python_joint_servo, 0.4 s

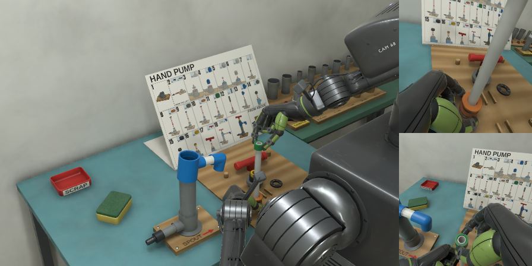R joints 110 62 -123 128 44 -34 107, 450 -130 212, 4 57 -82, 100 -5 1, 10, tips 15 30 124, 16 65 125, 6 45 63, -10 43 55, -22 42 51. L joints 16 8 -45 93 19 -39 59, 450 -121 18, -3 -76 -65, -100 4 -1, 18, tips 17 -24 124, 16 -69 125, 7 -44 65, -10 -42 58, -22 -41 52. Torso joints 451. Base. Camera -280 652 902, 66 -53 -53, -63 -78 0
right.servo_j([1.912, 1.076, -2.148, 2.242, 0.776, -0.600, 1.869])
right.gripper.move(0.010)
right.move_thumb(0.015, 0.030, 0.124)
right.move_index(0.016, 0.065, 0.125)
right.move_middle(0.006, 0.045, 0.063)
right.move_ring(-0.010, 0.043, 0.055)
right.move_little(-0.022, 0.042, 0.051)
left.servo_j([0.281, 0.134, -0.787, 1.618, 0.336, -0.689, 1.037])
left.gripper.move(0.018)
left.move_thumb(0.017, -0.024, 0.124)
left.move_index(0.016, -0.069, 0.125)
left.move_middle(0.007, -0.044, 0.065)
left.move_ring(-0.010, -0.042, 0.058)
left.move_little(-0.022, -0.041, 0.052)
torso.move(0.451)
base.move(0.000, 0.000, 0.000)

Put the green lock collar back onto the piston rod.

right.servo_j([1.656, 1.061, -2.085, 2.182, 0.504, -0.570, 1.988])
right.gripper.move(0.000)
right.move_thumb(0.018, 0.045, 0.120)
right.move_index(0.018, 0.050, 0.120)
right.move_ring(-0.010, 0.043, 0.056)
right.move_little(-0.021, 0.042, 0.051)
left.servo_j([0.281, 0.133, -0.787, 1.615, 0.336, -0.688, 1.037])
left.gripper.move(0.004)
left.move_thumb(0.015, -0.031, 0.123)
left.move_index(0.016, -0.063, 0.124)
left.move_middle(0.007, -0.045, 0.065)
left.move_ring(-0.011, -0.042, 0.058)
left.move_little(-0.021, -0.041, 0.052)
